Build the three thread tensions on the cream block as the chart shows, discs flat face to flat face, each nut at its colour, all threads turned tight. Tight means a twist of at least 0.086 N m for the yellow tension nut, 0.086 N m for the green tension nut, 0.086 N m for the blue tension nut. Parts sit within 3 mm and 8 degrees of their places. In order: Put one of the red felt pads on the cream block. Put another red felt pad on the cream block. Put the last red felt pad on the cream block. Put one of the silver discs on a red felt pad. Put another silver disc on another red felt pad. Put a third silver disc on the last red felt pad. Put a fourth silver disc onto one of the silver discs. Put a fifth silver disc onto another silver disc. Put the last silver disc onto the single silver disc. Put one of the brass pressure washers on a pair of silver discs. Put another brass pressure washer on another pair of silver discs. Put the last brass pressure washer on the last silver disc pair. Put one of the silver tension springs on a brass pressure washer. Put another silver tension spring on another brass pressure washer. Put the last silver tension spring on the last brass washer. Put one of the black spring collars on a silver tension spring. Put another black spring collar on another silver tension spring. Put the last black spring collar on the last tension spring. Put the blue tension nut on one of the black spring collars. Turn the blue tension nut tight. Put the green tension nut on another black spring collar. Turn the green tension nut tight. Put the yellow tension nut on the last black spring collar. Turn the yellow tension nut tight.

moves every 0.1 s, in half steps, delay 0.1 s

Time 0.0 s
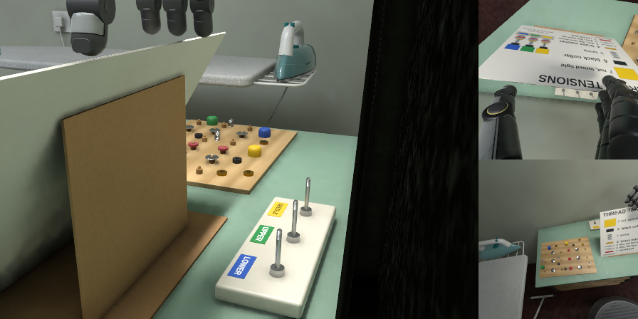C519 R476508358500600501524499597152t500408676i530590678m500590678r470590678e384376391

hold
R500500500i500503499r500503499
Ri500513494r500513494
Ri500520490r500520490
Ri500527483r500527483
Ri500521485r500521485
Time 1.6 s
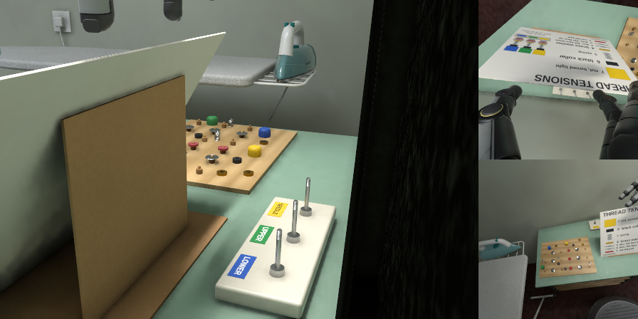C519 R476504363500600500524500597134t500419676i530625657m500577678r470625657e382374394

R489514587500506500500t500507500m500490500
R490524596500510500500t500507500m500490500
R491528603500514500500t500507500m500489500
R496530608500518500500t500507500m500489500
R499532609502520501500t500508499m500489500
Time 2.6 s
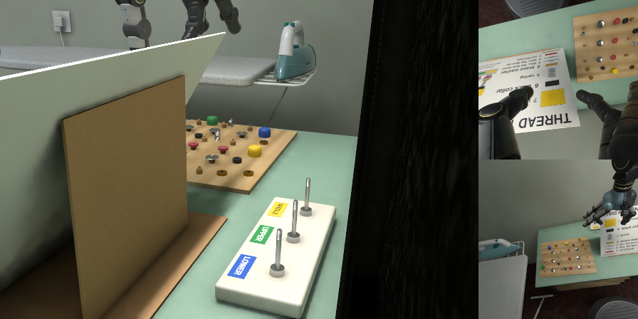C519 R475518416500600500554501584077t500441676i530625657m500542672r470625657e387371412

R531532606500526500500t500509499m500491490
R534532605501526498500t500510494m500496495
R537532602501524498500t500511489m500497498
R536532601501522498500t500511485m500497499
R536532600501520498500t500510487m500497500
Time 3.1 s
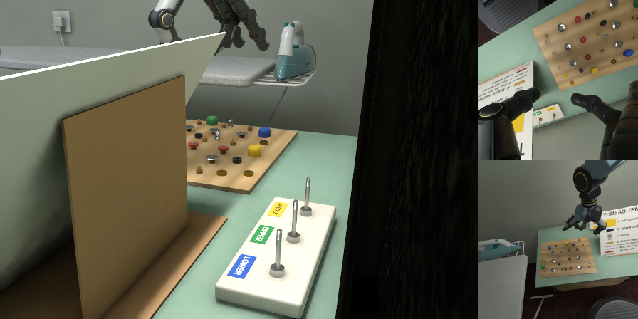C519 R484526444499600500572501569051t500457669i530625657m500532660r470625657e401377421

R534532594501518498500t500509493m500499500
R530534584501516498500t500501503i500498502m500494498r500498502
R526534573501512498500t500495503i500500501m500499500r500500501
R520534559503508499500t500498499m500501501
R516536542503506499500t500503497
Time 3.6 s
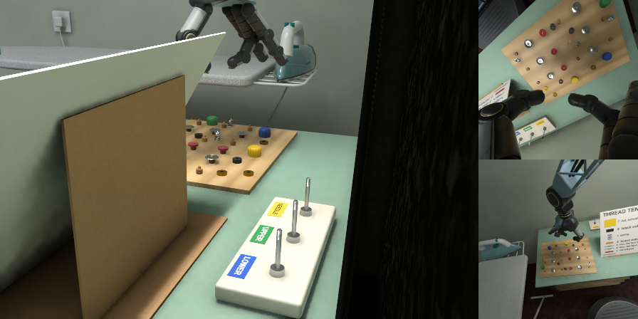C519 R492535467499600499582501558041t500463661i530625657m500528659r470625657e415385433

R511534525501504498500
R505526513i500501499r500501499
R500516504t500503499m500498499
Rm500500499
Ri500502498r500502498
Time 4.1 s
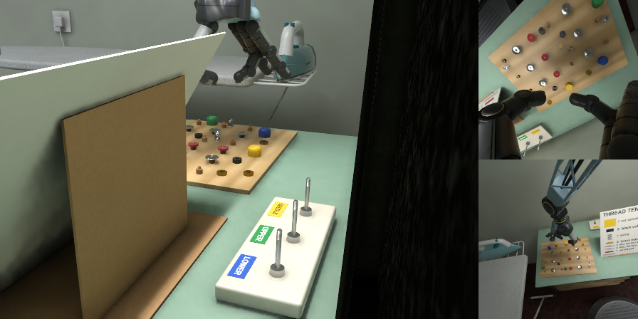C519 R494542472500600500583500556038t500467658i530623658m500529660r470623658e421389437

Rm500501500
R500500500
R500508500
R500522500
R498542499
R498558499
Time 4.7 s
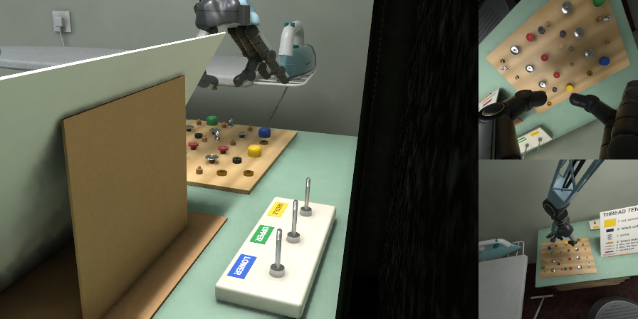C519 R494545472500600500583500556037t500468658i530623659m500529660r470623659e422390438

R496568498
R496574498
R498570499
R501558498
R501544498
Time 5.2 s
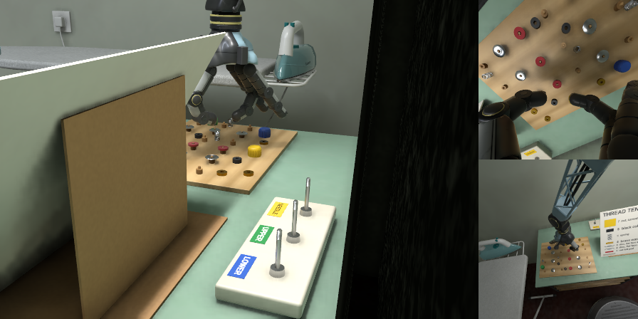C519 R493564472499600500583500556037t500468658i530623659m500529660r470623659e432399440

R498530499
R497516501
R498506499
hold
hold
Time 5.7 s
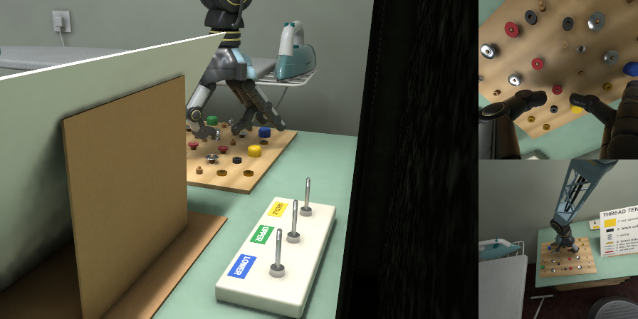C519 R493569471500600500583500556037t500468658i530623659m500529660r470623659e435404442

R500502500i500502498r500502498
R500510500t500504500m500497500
R501520498t500505500m500496500
R501524498m500496500
R501524498t500503500m500496500
R501518498t500503500m500496500
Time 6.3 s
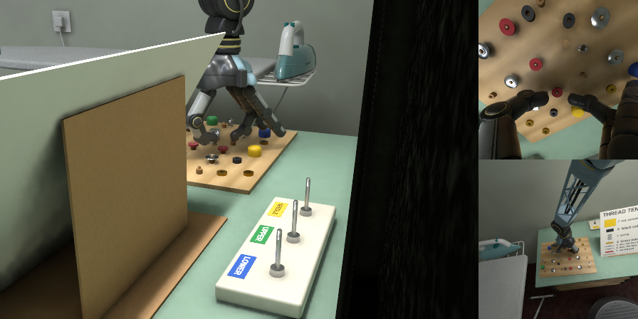C519 R493573471500600500583500556030t500472658i530622660m500526660r470622660e437406442

R500510500m500496501
R500504500t500503500m500496501
Rt500503500m500495500
Rt500504500m500495500
Rt500504500m500495500
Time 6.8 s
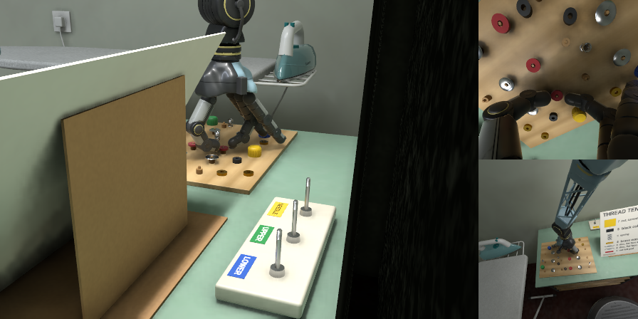C519 R493576471500600500583500556021t500476658i530622660m500520660r470622660e439408443

Rt500504500m500495500
Rt500504500m500495500
Rt500500498i500502498m500497498r500502498
R500500500t500501498i500498501m500496497r500498501
R500498500i500496503r500496503
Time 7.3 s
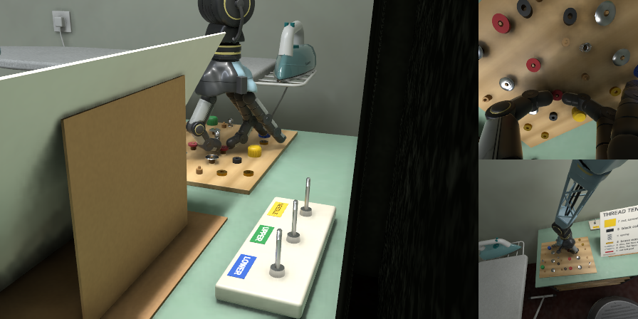C519 R493575471500600500583500556014t500479659i530622660m500516661r470622660e439408443

R498492499t500503499i500497503m500496499r500497503
R498480499
R500472500i500501499r500501499
R500470500
R500472500i500498501r500498501
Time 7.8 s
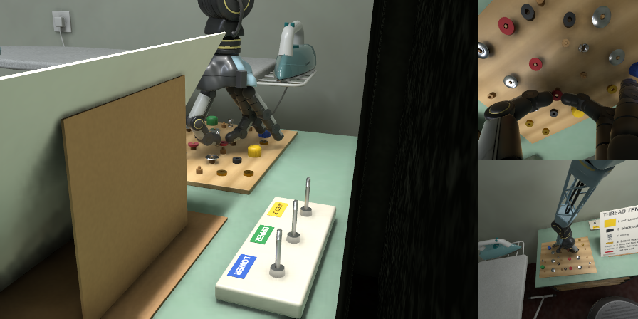C519 R493572471500600500583500556012t500479658i530616665m500515660r470616665e437405442

R500482500i500497502r500497502
Ri500496502r500496502
Ri500496503r500496503
R501498498i500496503r500496503
R501496498
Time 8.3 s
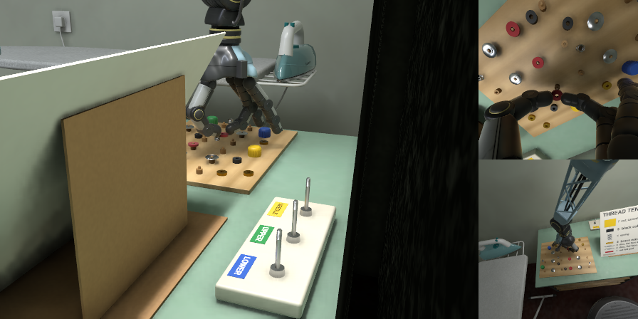C519 R493568471500600500583500556012t500479658i530611667m500515660r470611667e435403442

R508486497
R518474493500496500500i500500499r500500499
R542468479500486500500
R568472467500474500500i500500499r500500499
R593482454499462502500i500499501m500496498r500499501
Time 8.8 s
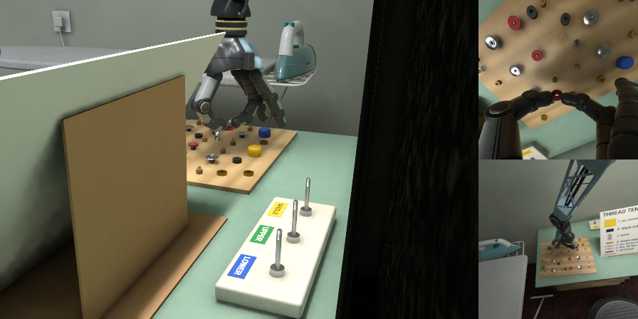C519 R497563469500600500580500560012t500479658i530608669m500515660r470608669e434402438

R604488450500452500500
R599494450500450500500i500498502r500498502
R584496454500454500500i500498501r500498501
R562498460500462500500
R543496462501468498500
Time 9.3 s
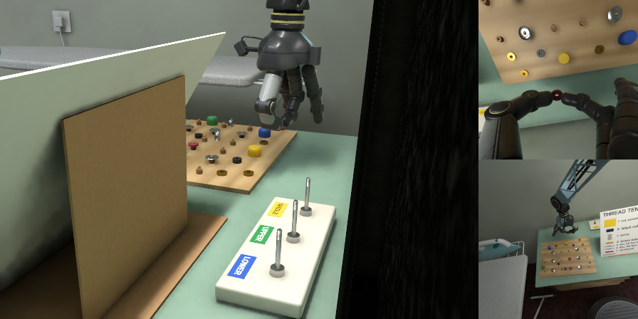C519 R522560457499600500550501587012t500479658i530607670m500515660r470607670e443413424

R521494453501468498500
R502496437501466498500e493502442
R489494416501456498500e483496425
R481492395500446500500
R477490380500440500500
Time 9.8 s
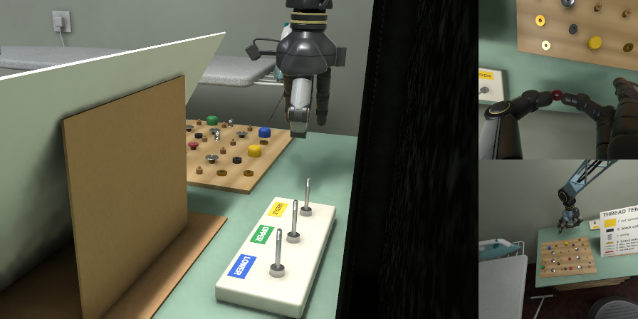C519 R527559442500600500518500598012t500479658i530606670m500515660r470606670e443416410

R473490374500440500500
R472490371500448500500
R473490370500458500500
R473490370499474502500
R470490371
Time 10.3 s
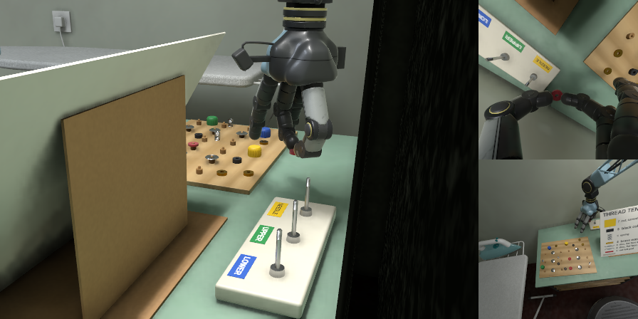C519 R521557413500600500472500596012t500479658i530606670m500515660r470606670e433414386

R470490371
R471490373e457502435
R474492381
R477496395
R481500415
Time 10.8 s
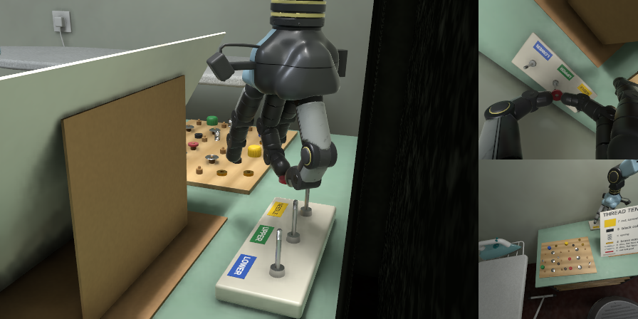C519 R514554376500600500464500593012t500479658i530606670m500515660r470606670e422414368

R485504432
R490512454
R495514476
R498510490
hold
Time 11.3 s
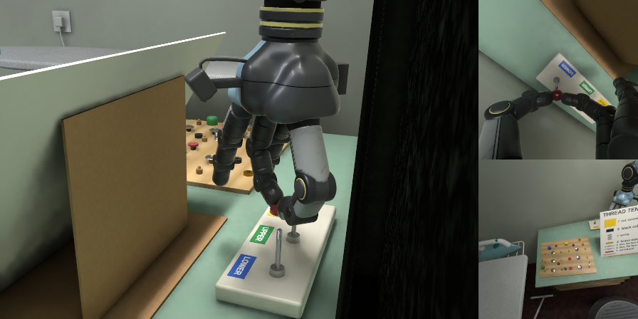C519 R510556360500600500465500594012t500479658i530606670m500515660r470606670e418417361

R500500500
hold
hold
hold
R500502500
R500506500
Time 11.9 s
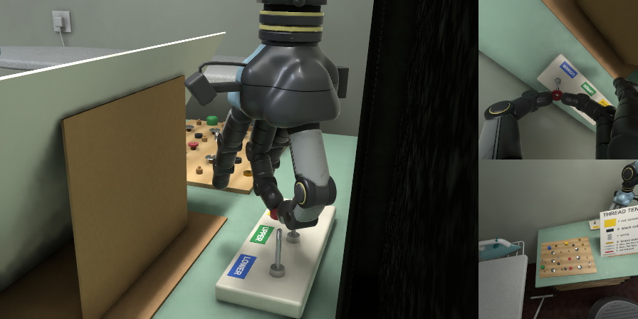C519 R510556360500600500465500594012t500479658i530606670m500515660r470606670e418417361

R501510503
R501512503
R501512503
R500512500
R500510500
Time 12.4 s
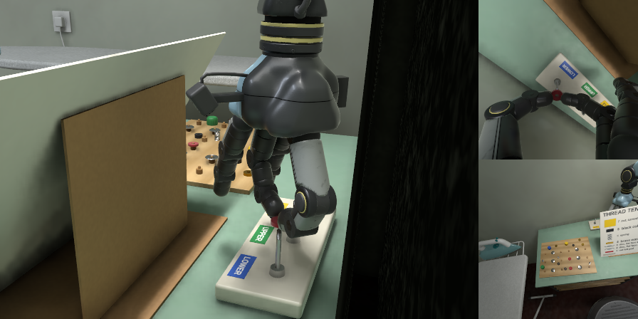C519 R511559360500600500465500594012t500479658i530606670m500515660r470606670e419418361

R500506500
R500504500
R500504500
hold
R500504500
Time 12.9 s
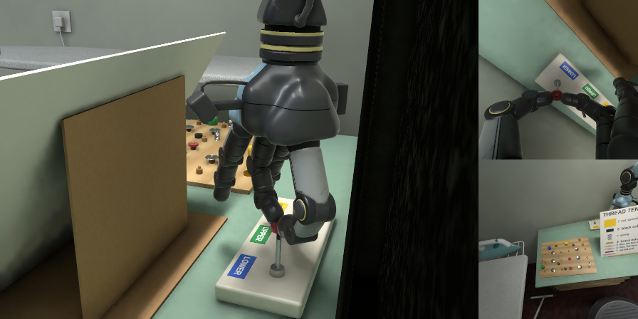C519 R511561360500600500465500594012t500479658i530606670m500515660r470606670e420419361

R500506500
R500508500
R500508500
R500510500
R500510500
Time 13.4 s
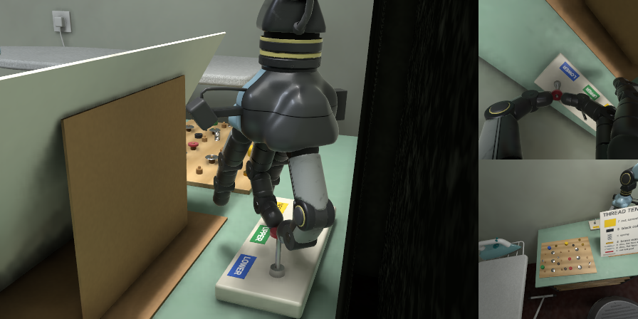C519 R511563360500600500465500594012t500479658i530606670m500515660r470606670e420420361

R499510502
R499510502
R502512501
R500512500
R500512500
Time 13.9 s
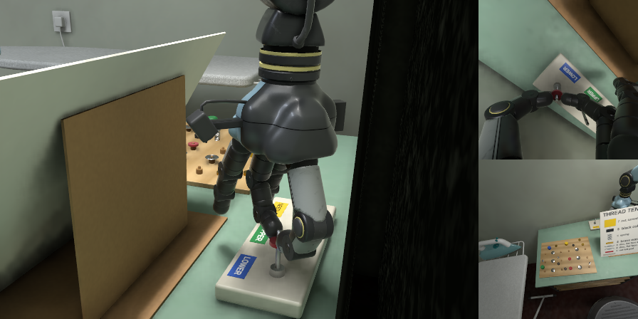C519 R511565360500600500465500594012t500479658i530606670m500515660r470606670e422421360

R500512500
R500512500
R500512500
R500510500
R500510500
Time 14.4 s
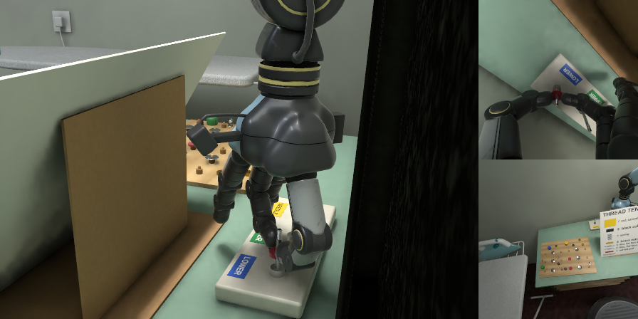C519 R511569360500600500465500594012t500479658i530606670m500515660r470606670e423423360

R500510500i500499501m500495497r500499501
R500512500
R500512500
R500510500
R500508500
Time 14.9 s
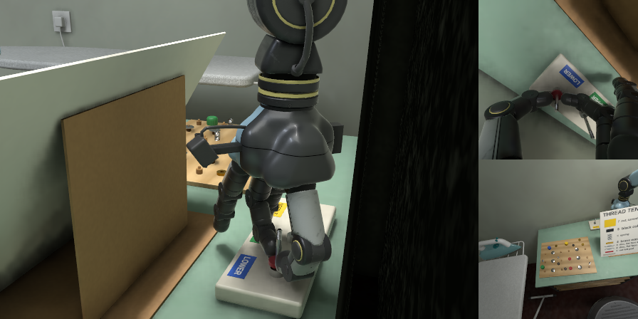C519 R511572360500600500465500594012t500479658i530605671m500515660r470605671e424425360

hold
hold
hold
R500500500t500501500m500497499
Rt500501500m500499500
R500498500t500499500m500501500
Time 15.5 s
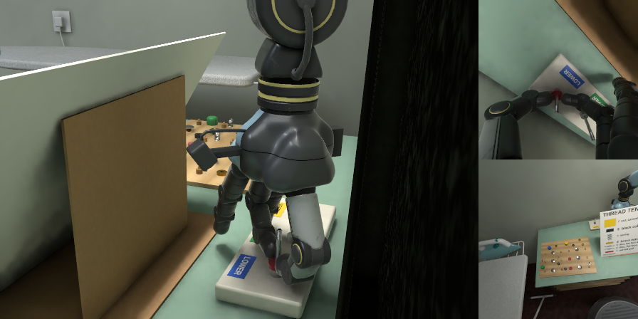C519 R510572360500600500465500594012t500479658i530605671m500515660r470606671e424426359

R500494500
R500482500t500498500m500502500
R499466502t500497500i500505497m500505500r500505497
R501446503t500494500i500512492m500508500r500512492
R501434507t500492500i500515490m500510500r500515490
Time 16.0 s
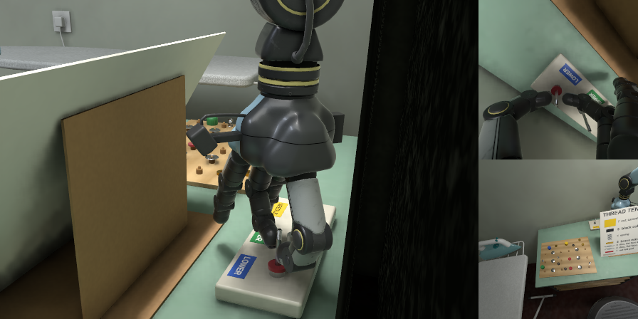C519 R510567360500600500465500594018t500476658i530608670m500518660r470608670e423423360

R504440526t500491501i500512491m500510500r500512491
R509454548500498500500t500495500i500508493r500508494
R515472579500496500500r500504496
R518488602500494500500t500500499i500503497r500502498
R520500621500492500500r500504497e532496545
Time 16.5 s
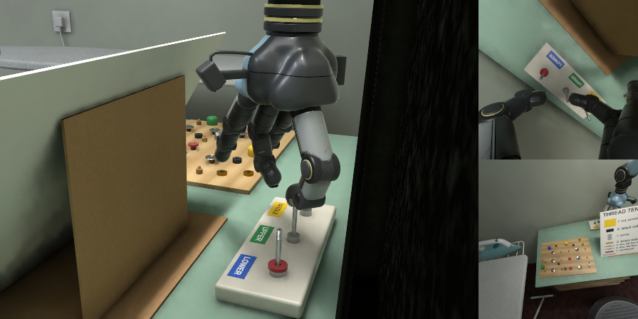C519 R512555370500600500463500593037t500468658i530623659m500529660r470622659e421414366

R522506626500492500500e537502549
R522510628502490501500r500503497
R522510628502488501500
R520508627500486500500
R518508622500486500500
